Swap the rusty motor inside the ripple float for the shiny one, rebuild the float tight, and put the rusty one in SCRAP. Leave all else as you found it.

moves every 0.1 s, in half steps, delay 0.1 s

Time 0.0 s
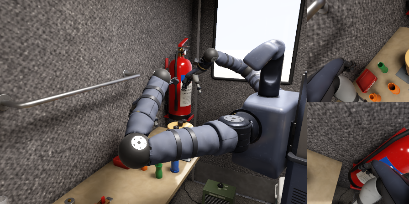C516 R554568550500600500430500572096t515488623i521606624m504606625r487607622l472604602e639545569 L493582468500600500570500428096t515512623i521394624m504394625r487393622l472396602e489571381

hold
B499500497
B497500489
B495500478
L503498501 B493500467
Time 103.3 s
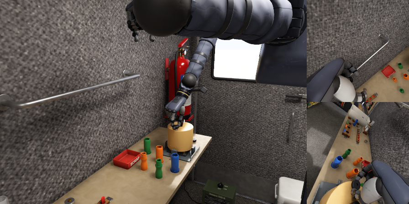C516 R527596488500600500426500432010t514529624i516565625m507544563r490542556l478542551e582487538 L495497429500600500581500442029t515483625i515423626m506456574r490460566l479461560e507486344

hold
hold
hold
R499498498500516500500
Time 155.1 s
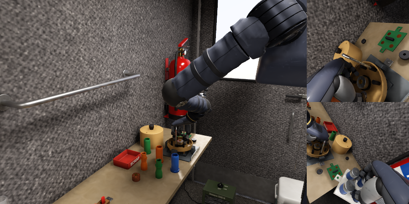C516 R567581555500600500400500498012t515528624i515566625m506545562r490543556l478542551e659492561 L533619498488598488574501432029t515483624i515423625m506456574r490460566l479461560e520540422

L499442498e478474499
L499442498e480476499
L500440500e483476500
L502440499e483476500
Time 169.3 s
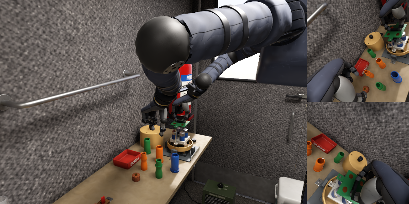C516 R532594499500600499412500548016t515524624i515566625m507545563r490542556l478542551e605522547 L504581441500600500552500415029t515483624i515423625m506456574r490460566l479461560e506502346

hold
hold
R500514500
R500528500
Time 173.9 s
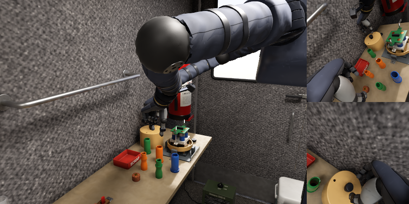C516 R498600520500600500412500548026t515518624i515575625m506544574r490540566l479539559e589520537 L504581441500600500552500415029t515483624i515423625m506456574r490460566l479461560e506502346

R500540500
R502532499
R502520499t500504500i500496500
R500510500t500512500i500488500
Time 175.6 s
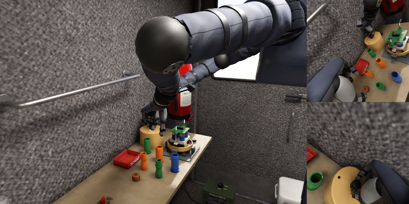C516 R497608520500600500412500548010t515529624i517565625m506544566r490540559l479540554e588525533 L504581441500600500552500415029t515483624i515423625m506456574r490460566l479461560e506502346

R502448499e506474521
R501426497t503517495m500501498r500501499l500501498e508464527
R505410496e507452531
R512398493e510446534
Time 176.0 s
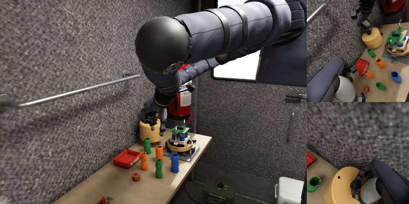C516 R498597520500600500412500548010t515529624i517565625m506544563r490541557l478541552e589519537 L504581441500600500552500415029t515483624i515423625m506456574r490460566l479461560e506502346

R521396488r500502499e514446533
R533402479e520452531
R545412473500502500500e524456530
R563430462e527464528
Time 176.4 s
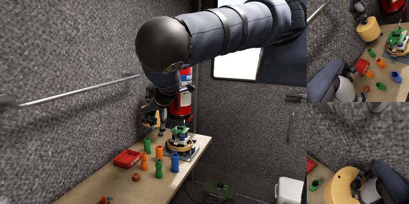C516 R502575517500600501412500548011t516529624i517565625m506545562r490543556l478542551e593508545 L504581441500600500552500415029t515483624i515423625m506456574r490460566l479461560e506502346

R579452454499502498500e528478524
R588472449e526490518
R589484446499502498500e522498513
R585494448e519504510
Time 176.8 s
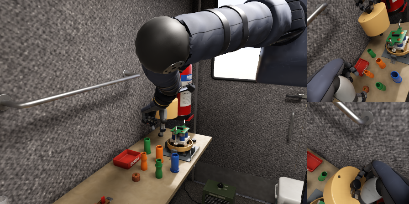C516 R518564508500600501413499549011t516529624i517565625m506545562r490543556l478542550e599503550 L504581441500600500552500415029t515483624i515423625m506456574r490460566l479461560e506502346

R576508453499502498500e512514504
R547526472e506520500
R519538489e503522497
R503528497e498514494
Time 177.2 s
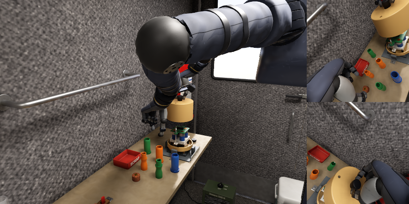C516 R533565499500600501414499550011t516529624i517565625m506545562r490543556l478542550e602505551 L504581441500600500552500415029t515483624i515423625m506456574r490460566l479461560e506502346

hold
hold
hold
hold
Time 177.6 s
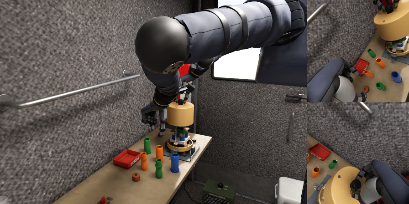C516 R533569499500600500414500550011t516529624i517565625m506545562r490543556l478542550e602507551 L504581441500600500552500415029t515483624i515423625m506456574r490460566l479461560e506502346

hold
R501512502
R501528502500498500500
R501538502
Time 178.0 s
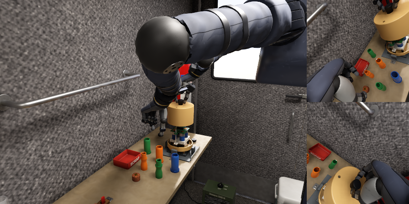C516 R533570499500600500414500550011t516529624i517565625m506545562r490543556l478542550e602507551 L504581441500600500552500415029t515483624i515423625m506456574r490460566l479461560e506502346

R501536502
R500522500
hold
hold
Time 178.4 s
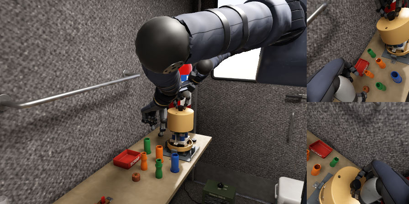C516 R533577499501600500413500550011t516529624i517565625m506545562r490543556l478542550e603512550 L504581441500600500552500415029t515483624i515423625m506456574r490460566l479461560e506502346

hold
R502500499
R502506499502500499500
R502510499
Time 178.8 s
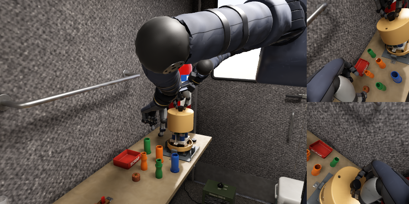C516 R533577499500600500413500550011t516529624i517565625m506545562r490543556l478542550e603512550 L504581441500600500552500415029t515483624i515423625m506456574r490460566l479461560e506502346

R500510500
R500510500
R502510499
R502510499e497500499
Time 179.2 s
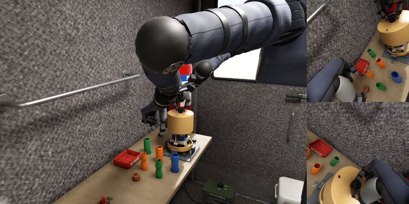C516 R533579499501600501413500550011t516529624i517565625m506545562r490543556l478542550e602513549 L504581441500600500552500415029t515483624i515423625m506456574r490460566l479461560e506502346

R500510500501498502500
R499510498
R502510499500500500500
R500510500
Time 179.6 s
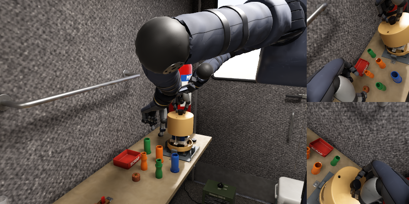C516 R533582499500600502413499549011t516529624i517565625m506545562r490543556l478542550e602514549 L504581441500600500552500415029t515483624i515423625m506456574r490460566l479461560e506502346

R500510500
R500510500
R500510500
R500510500t503517495i501483495
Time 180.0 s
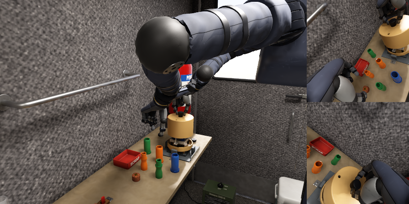C516 R533584499500600502413499549011t516529624i517565625m506545562r490543556l478542550e602515549 L504581441500600500552500415029t515483624i515423625m506456574r490460566l479461560e506502346

R502510499
R502510499
R500510500
R500510500
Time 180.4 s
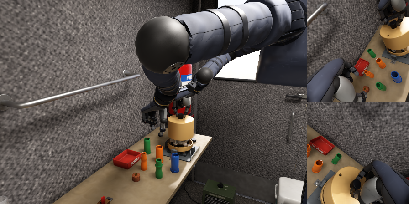C516 R533587499500600501413500549011t518529624i515565625m506545562r490543556l478542550e603517548 L504581441500600500552500415029t515483624i515423625m506456574r490460566l479461560e506502346

R500510500
R500510500
R500510500
R502510499t499517495i503482494
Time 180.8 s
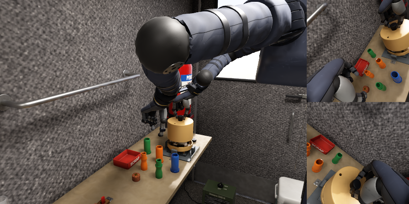C516 R533589499500600502413499549010t518529624i515565625m506545562r490543556l478542550e603518548 L504581441500600500552500415029t515483624i515423625m506456574r490460566l479461560e506502346

R502510499e497500497
R500510500
R500512500
R500498500
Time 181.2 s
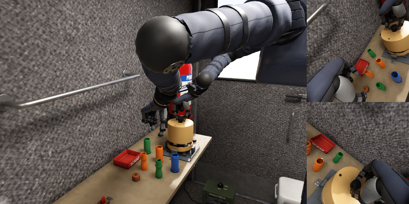C516 R533591499500600502413499549011t517529624i515565625m506545562r490543556l478542550e602518547 L504581441500600500552500415029t515483624i515423625m506456574r490460566l479461560e506502346

R501498502
hold
hold
hold
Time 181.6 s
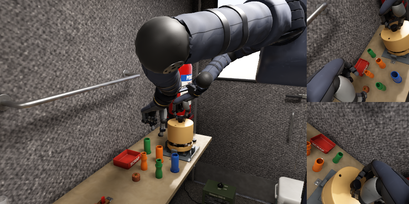C516 R533591499500600501413500549011t517529624i515565625m506545562r490543556l478542550e603519547 L504581441500600500552500415029t515483624i515423625m506456574r490460566l479461560e506502346

hold
R500490500
R500478500
R500472500
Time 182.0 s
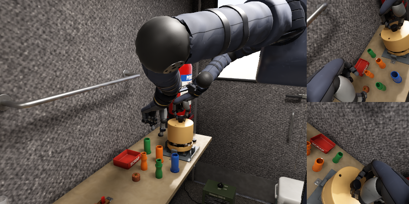C516 R533591499500600501413500549011t517529624i515565625m506545562r490543556l478542550e603518547 L504581441500600500552500415029t515483624i515423625m506456574r490460566l479461560e506502346

R502472499
R502472499t499517494
R500472500
R500474500
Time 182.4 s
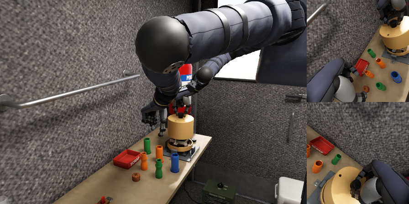C516 R533585499500600502413499549011t516529624i515565625m506545562r490543556l478542550e603516549 L504581441500600500552500415029t515483624i515423625m506456574r490460566l479461560e506502346

R500474500e495480504
R500472500
R499474498
R500484500
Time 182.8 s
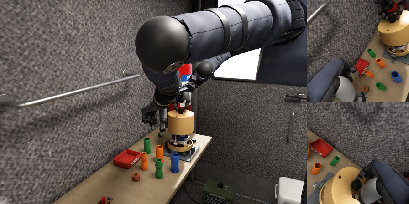C516 R533579499500600502413499549011t515529624i515565625m506545562r490543556l478542550e602512550 L504581441500600500552500415029t515483624i515423625m506456574r490460566l479461560e506502346

R500494500
hold
hold
R500502500
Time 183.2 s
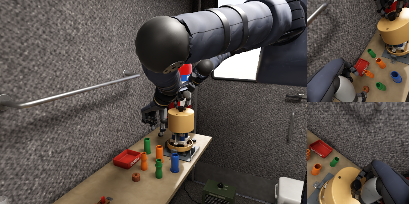C516 R533577499500600502413499549011t514529624i515565625m506545562r490543556l478542550e602512550 L504581441500600500552500415029t515483624i515423625m506456574r490460566l479461560e506502346

R499506498
R499508498499500503500
R499510498
R500510500
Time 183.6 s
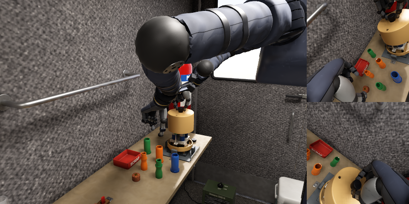C516 R533579499500600501413499549011t514529624i515565625m506545562r490543556l478542550e602512550 L504581441500600500552500415029t515483624i515423625m506456574r490460566l479461560e506502346

R502510499
R502510499
R500510500
R500510500
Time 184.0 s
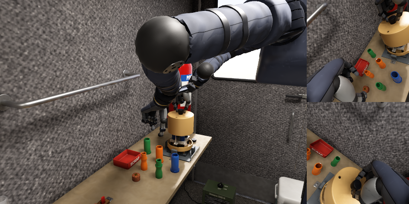C516 R533581499499600501413499549011t514529624i515565625m506545562r490543556l478542550e603514549 L504581441500600500552500415029t515483624i515423625m506456574r490460566l479461560e506502346

R500510500t502517495
R500512500
R500512500
R502510499
